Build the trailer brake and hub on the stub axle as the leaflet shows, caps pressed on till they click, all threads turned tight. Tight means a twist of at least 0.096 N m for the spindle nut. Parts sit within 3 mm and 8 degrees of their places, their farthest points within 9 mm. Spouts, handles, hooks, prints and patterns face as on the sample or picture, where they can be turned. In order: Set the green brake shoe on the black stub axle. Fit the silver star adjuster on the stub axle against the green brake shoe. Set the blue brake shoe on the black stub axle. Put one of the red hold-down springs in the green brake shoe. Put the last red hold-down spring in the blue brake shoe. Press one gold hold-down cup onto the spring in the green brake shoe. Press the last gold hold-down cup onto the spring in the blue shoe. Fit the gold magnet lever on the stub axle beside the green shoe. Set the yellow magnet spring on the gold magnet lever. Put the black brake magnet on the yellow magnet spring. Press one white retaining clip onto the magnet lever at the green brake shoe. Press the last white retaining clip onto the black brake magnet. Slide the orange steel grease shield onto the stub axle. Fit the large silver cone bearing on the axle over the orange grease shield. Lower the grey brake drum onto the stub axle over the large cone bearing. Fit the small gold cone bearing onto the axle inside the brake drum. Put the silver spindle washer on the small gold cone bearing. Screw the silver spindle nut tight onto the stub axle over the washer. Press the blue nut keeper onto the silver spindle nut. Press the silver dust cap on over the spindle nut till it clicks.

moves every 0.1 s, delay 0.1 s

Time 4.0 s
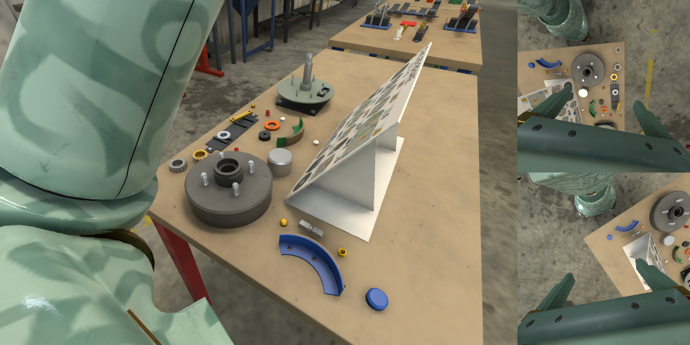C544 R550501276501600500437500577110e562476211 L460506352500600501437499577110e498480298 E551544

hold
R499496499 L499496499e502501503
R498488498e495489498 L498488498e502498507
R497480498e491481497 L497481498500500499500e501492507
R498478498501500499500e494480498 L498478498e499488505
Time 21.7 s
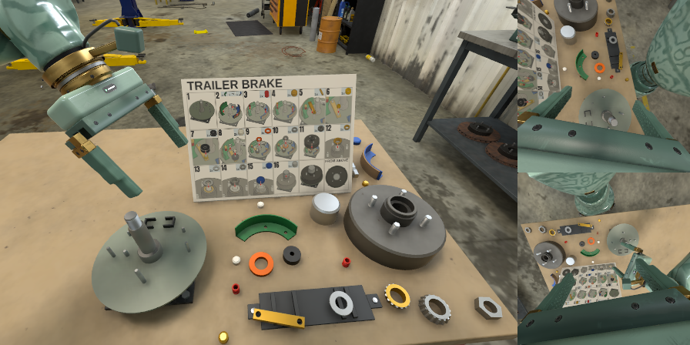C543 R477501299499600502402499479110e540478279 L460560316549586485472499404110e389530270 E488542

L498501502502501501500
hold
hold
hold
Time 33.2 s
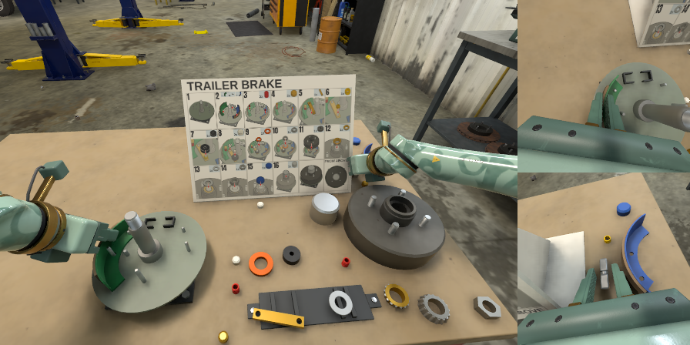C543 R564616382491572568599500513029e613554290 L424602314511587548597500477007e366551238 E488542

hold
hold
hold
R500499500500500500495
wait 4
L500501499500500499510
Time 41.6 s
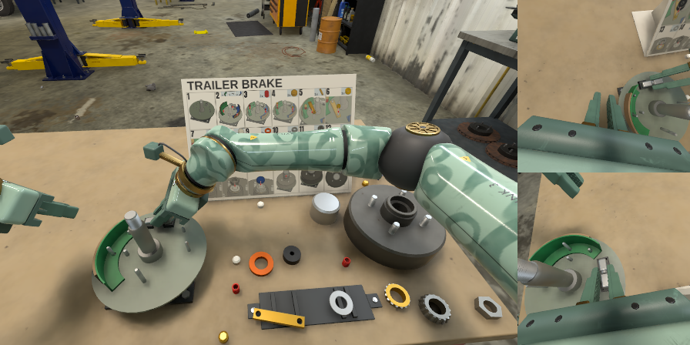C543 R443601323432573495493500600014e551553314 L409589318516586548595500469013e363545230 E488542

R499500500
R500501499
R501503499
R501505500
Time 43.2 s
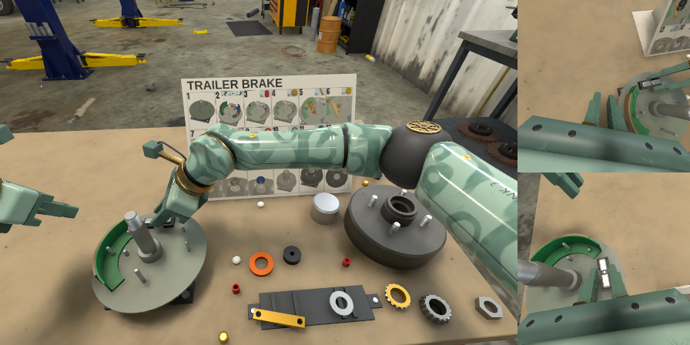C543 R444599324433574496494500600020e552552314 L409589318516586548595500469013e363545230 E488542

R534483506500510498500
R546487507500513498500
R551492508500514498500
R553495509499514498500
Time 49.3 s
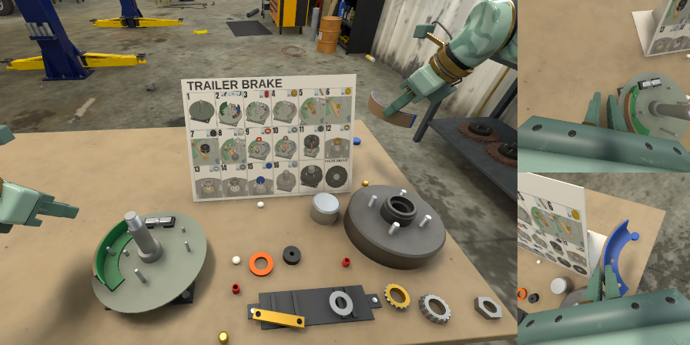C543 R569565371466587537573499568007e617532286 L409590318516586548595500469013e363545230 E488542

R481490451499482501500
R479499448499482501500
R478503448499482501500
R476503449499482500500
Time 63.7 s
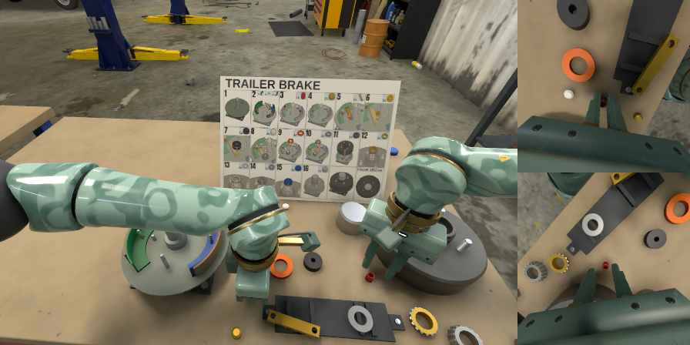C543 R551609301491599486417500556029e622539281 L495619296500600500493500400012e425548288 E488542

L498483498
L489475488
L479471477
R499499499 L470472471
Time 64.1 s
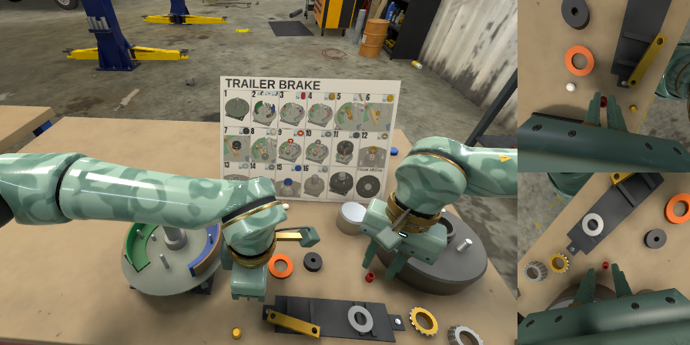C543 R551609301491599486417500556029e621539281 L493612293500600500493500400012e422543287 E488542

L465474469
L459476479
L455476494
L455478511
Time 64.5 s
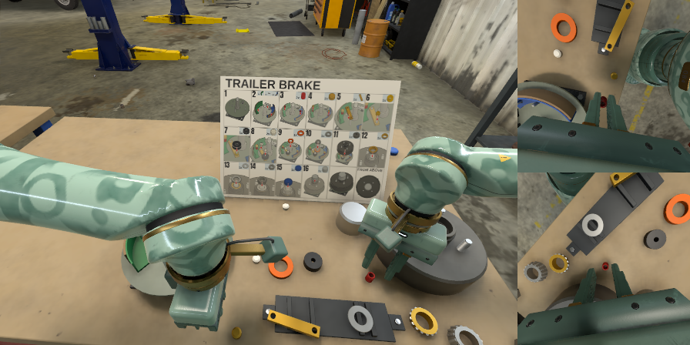C543 R551609301491599486417500556029e621539281 L478600282501600501493501400012e406535282 E488542

L457481525
L460483535
L463485539500500501500
L465488541
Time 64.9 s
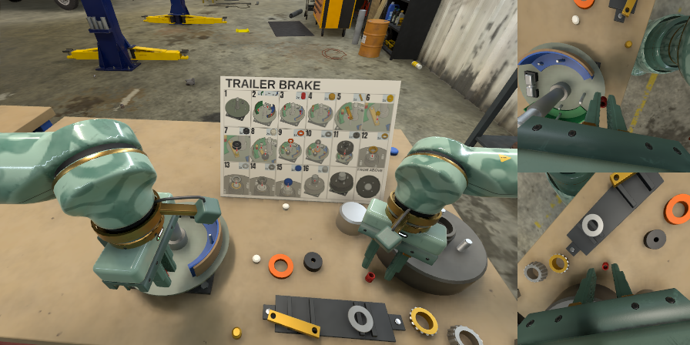C543 R551609301491599486417500556029e622539281 L457591294501600500493500400012e388528269 E488542

L466492541
L468502538
L473511533
L483516521
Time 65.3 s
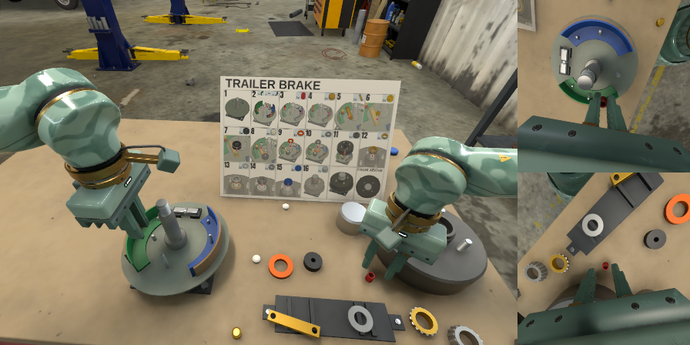C543 R551609301491599486417500556029e622539281 L443589311501600499493499400012e386527267 E488542

L493517509
L498511502
hold
hold
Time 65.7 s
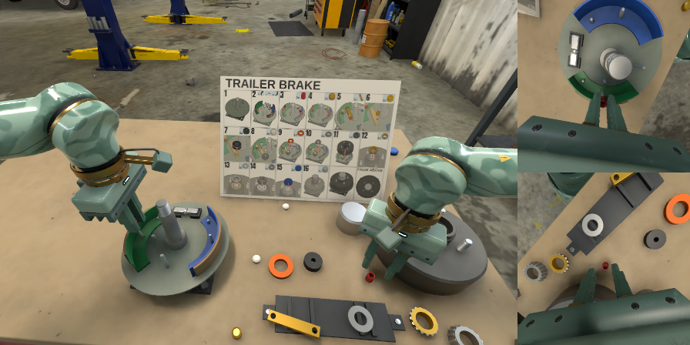C543 R551608301491599486417500556029e622539281 L440595315501600500493500400012e386530267 E488542

hold
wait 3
L500504499
R500500500 L500508499
R499504499 L500509500
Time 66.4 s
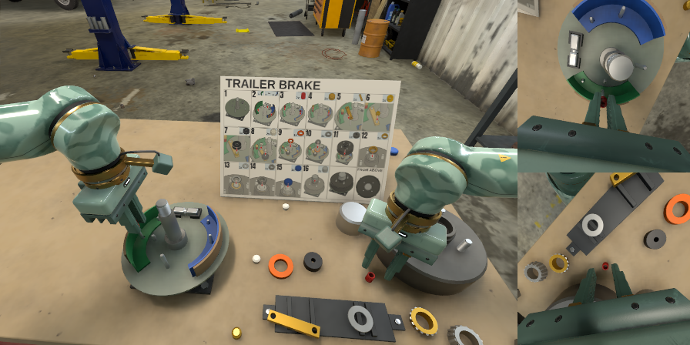C543 R551609301491599486417500556029e621539281 L439597315500600500493500400012e386531267 E488542

R498509497 L501509500
R498513497 L501512500
R499515499 L500514499
R500514499 L499512499
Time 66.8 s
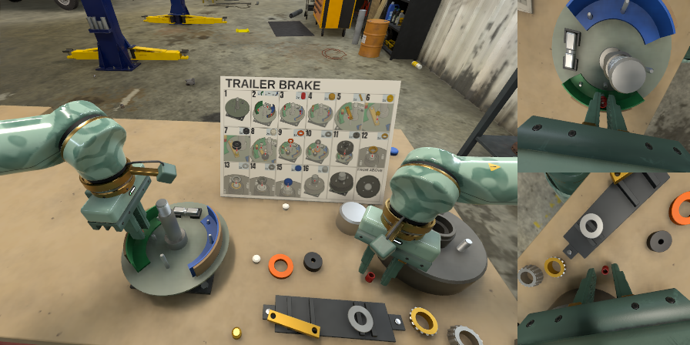C543 R550614300491599486417500556029e620541282 L440602315500600500493500400012e386534268 E488542

R500511499 L500508500
L500504499
R500501499 L500501499
hold
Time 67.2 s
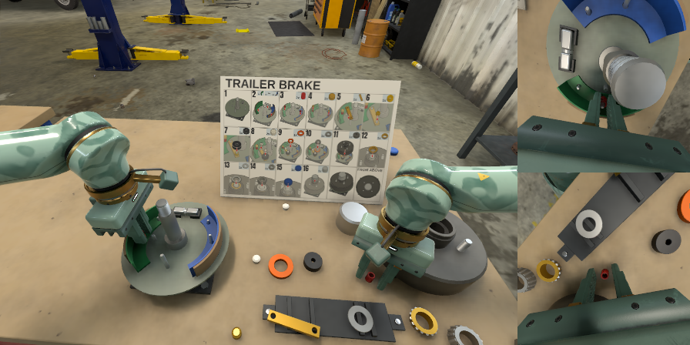C543 R550617300491599486417500556029e620542283 L440604315500600500493500400012e386535268 E488542

R500500500500500500480
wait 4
R500499500500500500496
R500499500500500500504
hold
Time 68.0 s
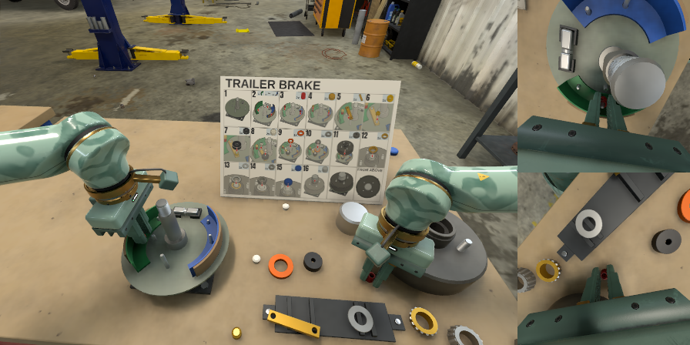C543 R550617300491599486417500556013e620542283 L440604315500600500493500400012e386535268 E488542

hold
L500501499500500500510
R500498499 L500499499500500500507
R499492499 L500493500
R496484500500502500500 L500485500
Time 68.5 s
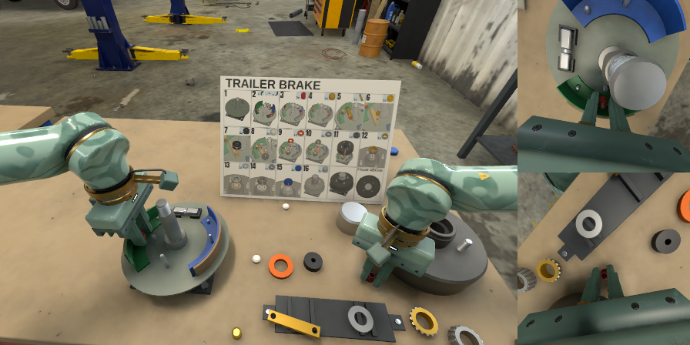C543 R550616300491599486417500556013e620542283 L440604314500600500493500400019e386535268 E488542

R483479503500508500500 L498476501500497501500
R468477506500514500500 L495469505500493501500
R457479507500517500500e474489530 L488469515500489500500
R452482508500519500500 L481473524500487500500
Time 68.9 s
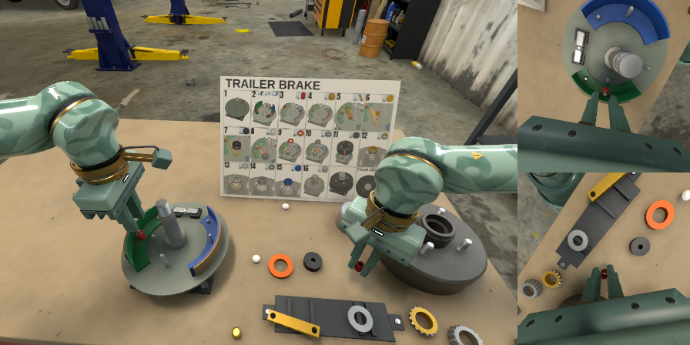C543 R540607302489599487426500568013e616539288 L438593317500600500501500400019e386530268 E488542

R450484509500519501500 L476482531500487500500
R449486508501519501500 L474490534500486500500
R449487508501519501500 L475497532500487500500
R448486509501519501500 L478503528500489500500
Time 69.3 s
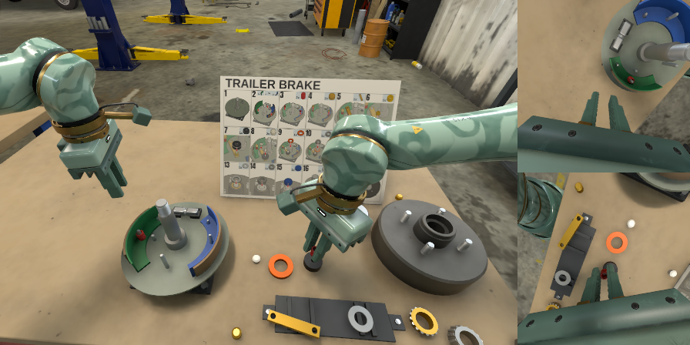C543 R515600305485599491452500588013e595536305 L426586332501600499524499403019e389526270 E488542

R448486509501519501500 L486508518500492501500
R449487508500519500500 L493510509501495501500
R449487508500519500500 L497507503
R449487509501518501500
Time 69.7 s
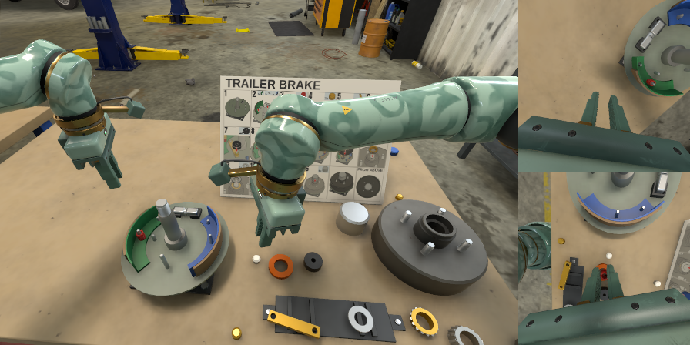C543 R495594308484599495476501597013e579534311 L422589337500600499532499405019e392528272 E488542

R451491509502518501500
R456495508501516501500
R468501505501512501500
R482507504501508501500
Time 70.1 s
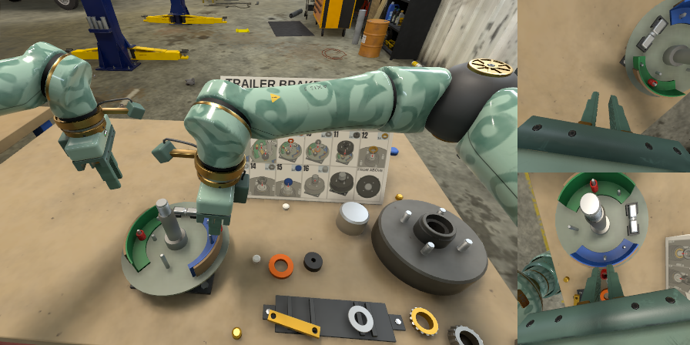C543 R474592311483598500503501600013e556534314 L422590337500600500532500405019e392529272 E488542

R493506502501504500500
hold
hold
hold
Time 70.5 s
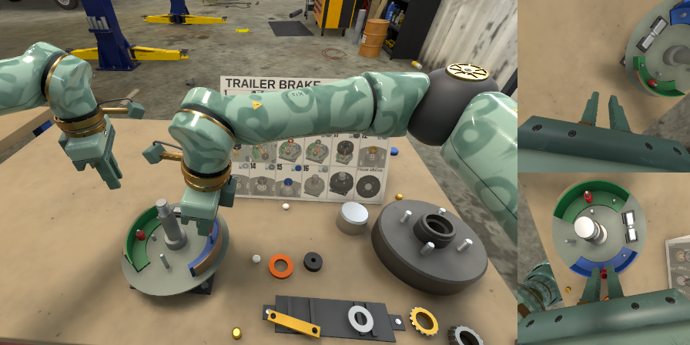C543 R472593312483598501506500600013e554535314 L422589337500600500532500405019e392529272 E488542

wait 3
R500504500500500501500
R500508500
R500509500500500501500
R500509500
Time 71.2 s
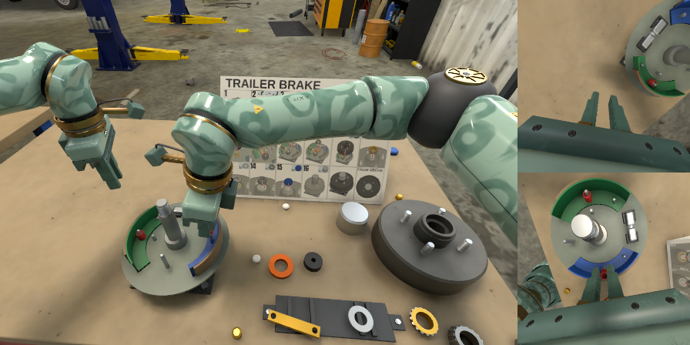C543 R471595312482598501506500600013e554536314 L422589337500600500532500405019e392529272 E488542

R501512499
R501515499
R500513500
R500509500
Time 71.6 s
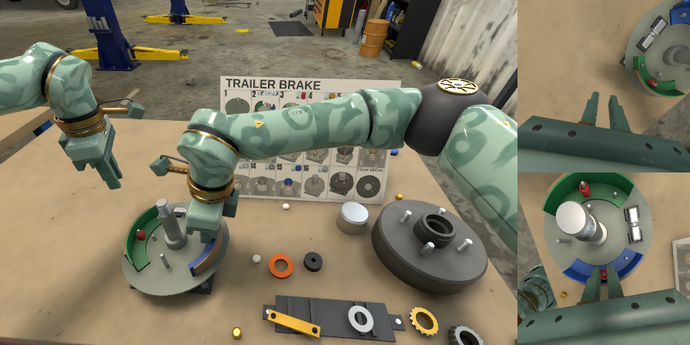C543 R472601312481598501506500600013e554540315 L422589337500600500532500405019e392529272 E488542

R500504499
hold
hold
R500500499500500500510
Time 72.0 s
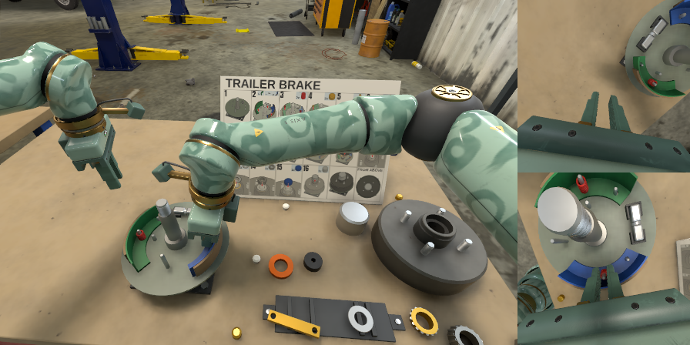C543 R471603312481598501506500600013e554541315 L422589337500600500532500405019e392529272 E488542

R500498500500500500507
R500492500
R501483500500501500500 L501498499
R507473501500504500500 L503494495500501499500
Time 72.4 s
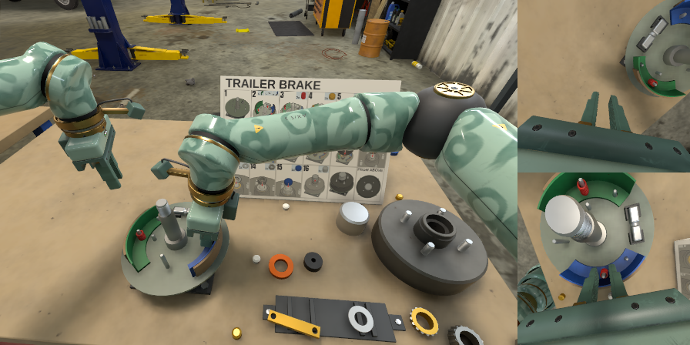C543 R472599312481598501507500600020e555539314 L422589337500600500532500405019e392529272 E488542

R515467505500508500500 L507491488500502499500
R528471510500511500500 L515492475501503499500
R540479513500513500500 L523497464501504498500
R547487515500513500500 L527501458500506497500
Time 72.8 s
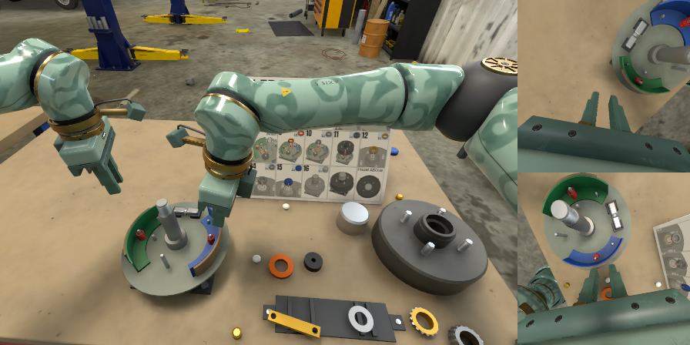C543 R483587317481598504523500597020e567532314 L428587327502600501527501404019e387527267 E488542

R549493517500513499500 L529505455500506497511
R549496517499513499500 L530507454500506497500
R549497517499513499511 L530508453500506497500
R550497517500513499500 L531509453500506497500
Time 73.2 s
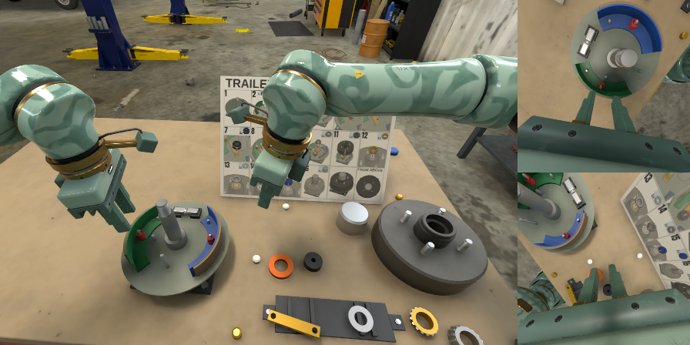C543 R505585324482598507541501591031e586531308 L441590308506600502518501402030e381529263 E488542

R550497517500513499500 L532509455500506497500
R549497517500513499500 L534510457499506497500
R548497517500513499500 L536511458499506496500
R549497517500513499500 L537512460499506496500
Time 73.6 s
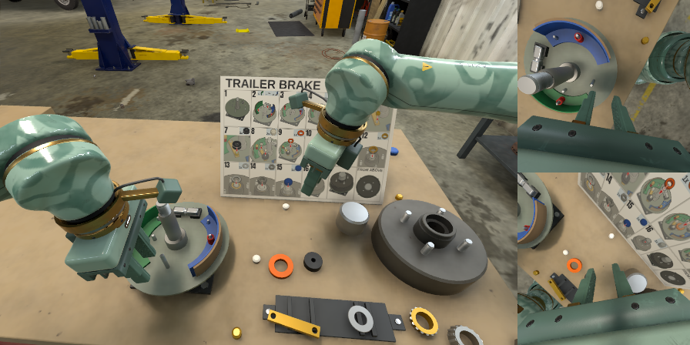C543 R524584332484598510557501582031e599532302 L454594291509600501510500401030e382532264 E488542

R549497517500513499500 L540513464500506497500
R549497517500513500500 L544515473500506497500
R549497517500514500500 L547518483499507496500
R549497517500513499500 L546522493499506497500
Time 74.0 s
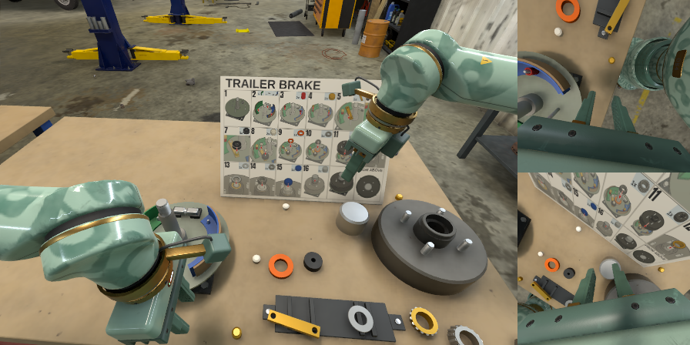C543 R546583340487598513572501569031e612533292 L472600278514599501501500400030e391538273 E488542

R548497517500513499500 L540523499500505497500
R548498517500513499500 L527521501500504497500
R548500516500513499500e510499487 L513517501500503498500
R546509515500513499500 L505509501
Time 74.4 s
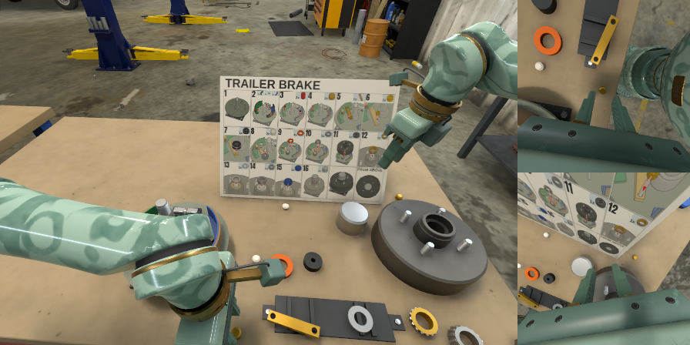C543 R570582349490598515586501551031e620534283 L487611277517599499493500400030e406547282 E488542

R542519515500513499500 L501503500
R534532512500513499500
R524541508501513499500
R515544504501512499500
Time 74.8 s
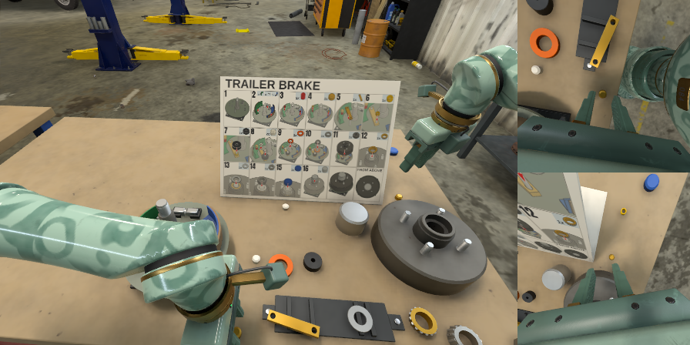C543 R584593354493599516594501535031e621537281 L487612278517598499493500400030e407548282 E488542

R508541502501511499500
R503531501500508500500
R501520500500505500500
R500509499
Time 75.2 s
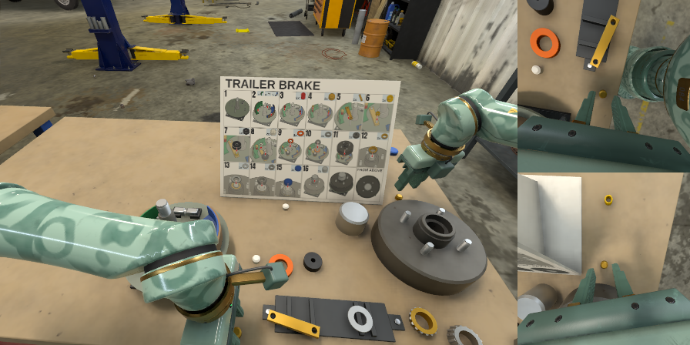C543 R588609355496599516598501521031e621542281 L487612278517598499493500400030e406548282 E488542

hold
hold
hold
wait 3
L502503499
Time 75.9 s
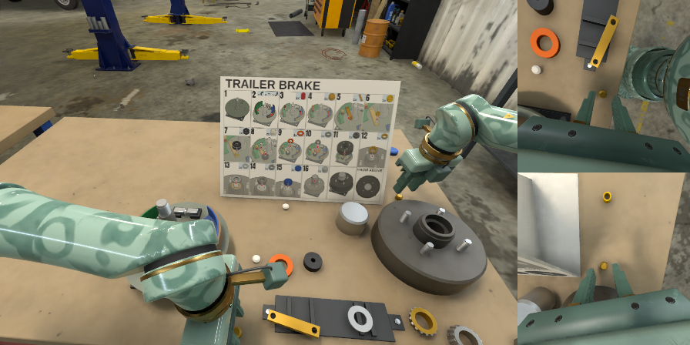C543 R588610355496599517598500520031e621543281 L487612278517598499493500400030e407548282 E488542

L504508499
L504512499
L502514499
L501513500
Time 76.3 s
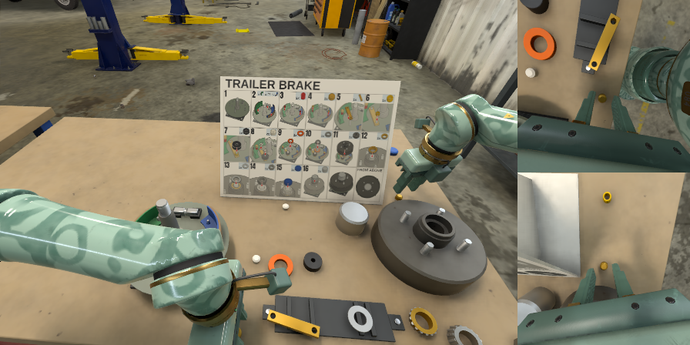C543 R588610355496599517598500520031e621543281 L489616277517598499493500400030e408550282 E488542

L500510500
L500505499
L500501499
hold
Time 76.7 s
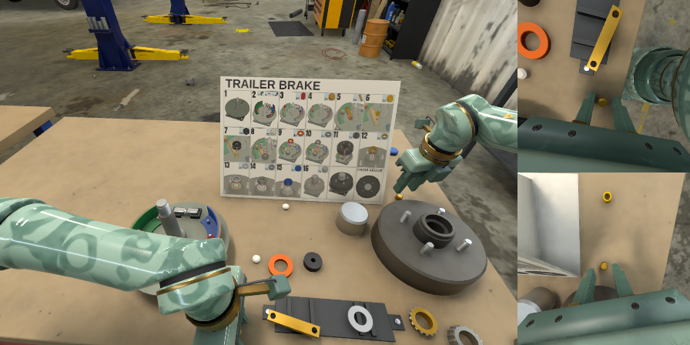C543 R588610355496599517598500520031e621543281 L489620277517598499493500400030e409553282 E488542

L500500500500500500476
hold
hold
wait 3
L500493499
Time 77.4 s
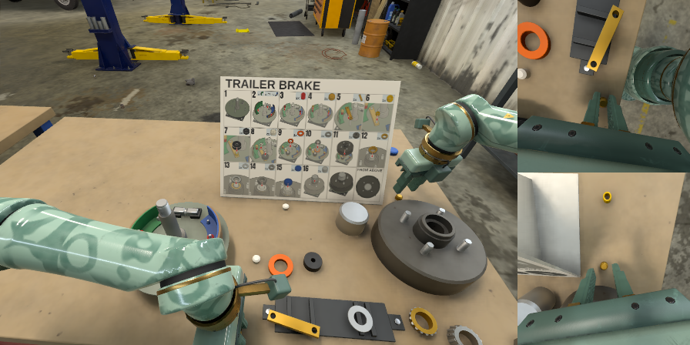C543 R588610355496599517598500520031e621543281 L489620278517598499493500400015e409553282 E488542

L498485500
L490476501
L480470503
L469471506
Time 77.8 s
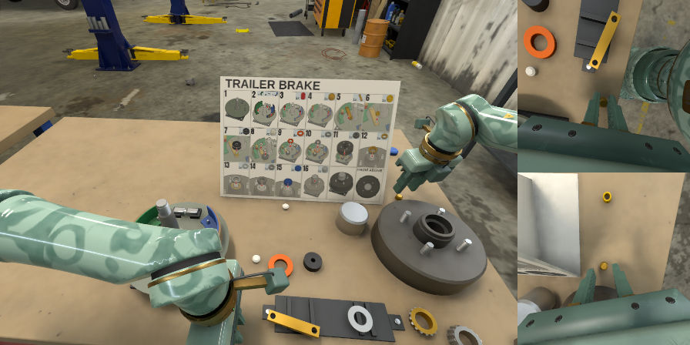C543 R588610355496599517598500520031e621543281 L486612278518598499493500400015e403546280 E488542

L462473509
L461475514
L462478520
L464480526
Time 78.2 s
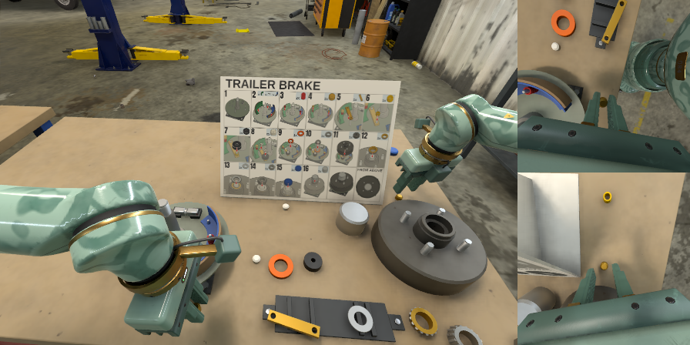C543 R588610355496599517598500520031e621543281 L470600283518598499493500400015e388538270 E488542

L465482531
L467484533
L469485535
L469488537
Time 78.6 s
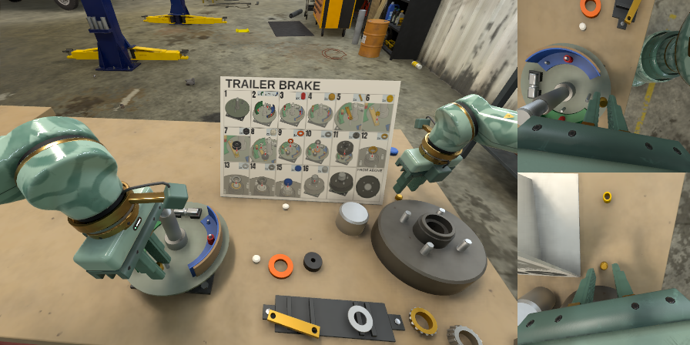C543 R588610355496599517598500520031e621543281 L455592297519598498493500400015e381533263 E488542

L470493536
L474503532
L479512526
L487516515
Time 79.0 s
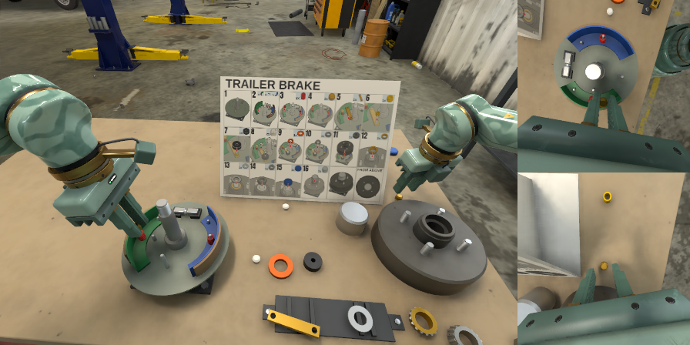C543 R588610355496599517598500520031e621543281 L442591312519598498493499400015e381533262 E488542

L495514506
L499508501
hold
hold
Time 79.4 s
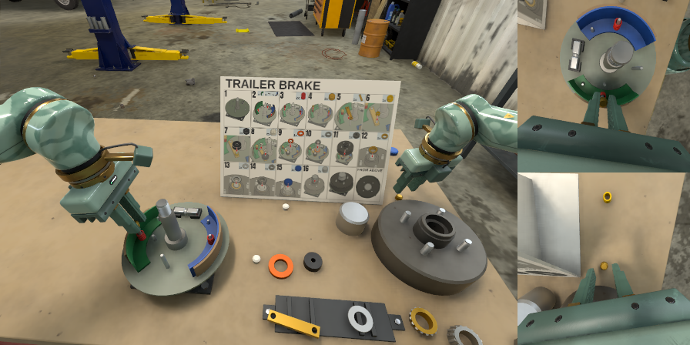C543 R588610355496599517598500520031e621543281 L440596315518598499493500400015e381535263 E488542

hold
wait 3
L500504500
L501508500
L501509500
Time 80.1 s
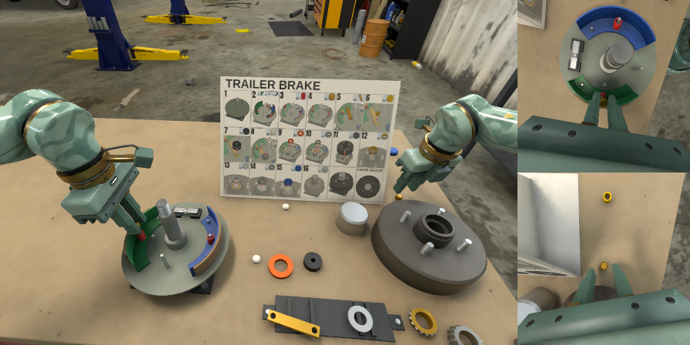C543 R588610355496599517598500520031e621543281 L440597315518598498493500400015e381536263 E488542

L500509500
L500510499
L501510499
L501512499
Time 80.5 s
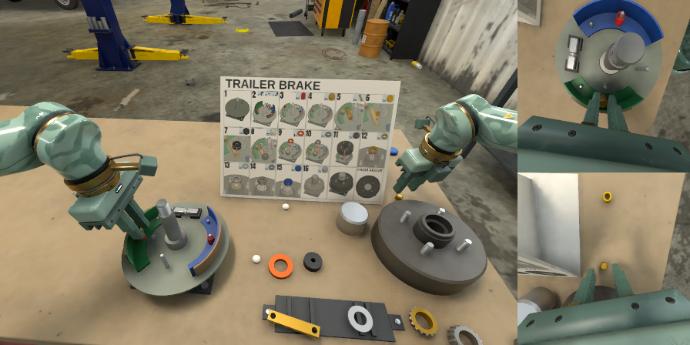C543 R588610355496599517598500520031e621543282 L440601315518598499493500400015e381538264 E488542

L501516499
L501517499
hold
hold
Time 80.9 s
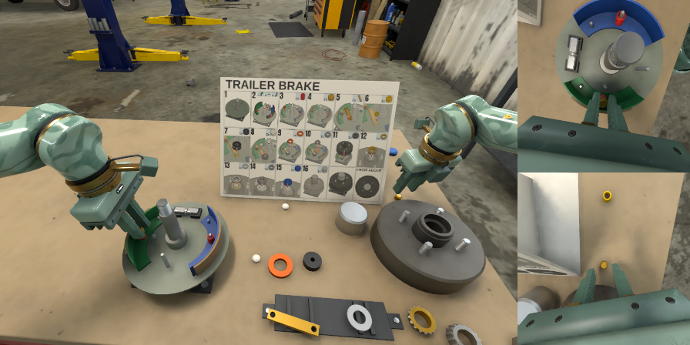C543 R588611355496599517598500520031e621543282 L440601316518598499493501400015e381538264 E488542

L501512499
L501507499
L501502499
L500498499
L500497499
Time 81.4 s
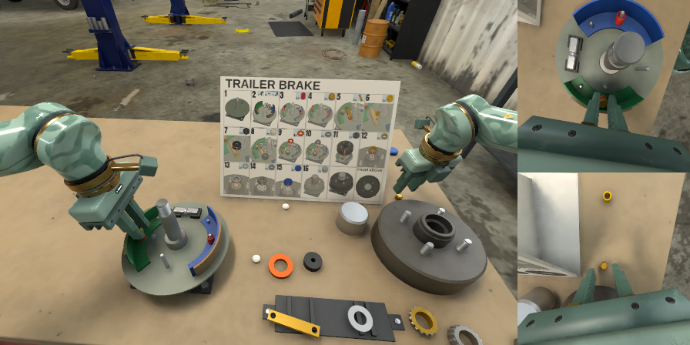C543 R588610355496599517598500520031e621543281 L440601315518598499493500400015e381537263 E488542

hold
hold
hold
R499504501
R499509503
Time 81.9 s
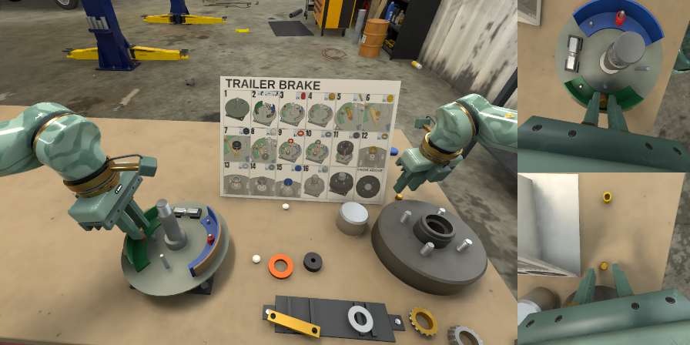C543 R588610355496599517598500520031e621543282 L440601315518598499493500400015e381537263 E488542

R499512503
R500514501
R500513500
R500510499
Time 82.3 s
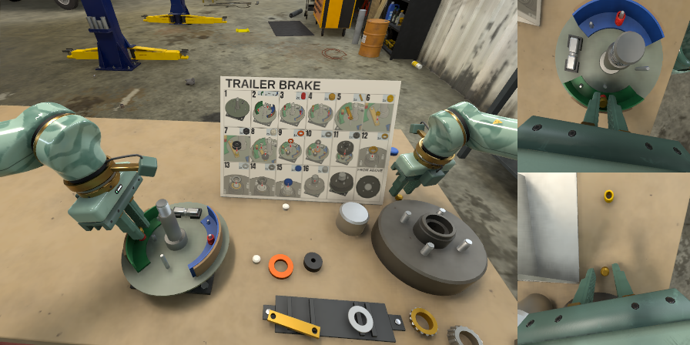C543 R587616356496599516598500520031e620545283 L440601315518598499493500400015e381537263 E488542

R500505498
R500501499
hold
R500499499501500500476
